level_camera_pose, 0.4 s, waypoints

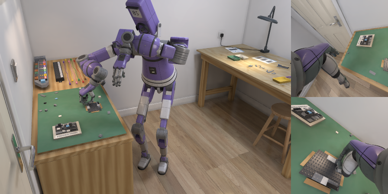R -371 741 1348, 0 100 0, -94 0 -34, 0, tips 18 36 107, 19 52 108, 6 43 74, -10 40 66. L -143 516 1218, 0 100 0, 32 0 95, 96, tips 15 12 123, 21 -106 124, 4 -106 125, -13 -107 122. Base. Camera 766, 0 46 89, 100 0 0
R407685587500600500406500466000t500500500i500500500m500500500r500500500 L464629555500600500532500595096t500500500i500500500m500500500r500500500 B500500500

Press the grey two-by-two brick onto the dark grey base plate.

R408685588501600499406501466000t500506500i500498500
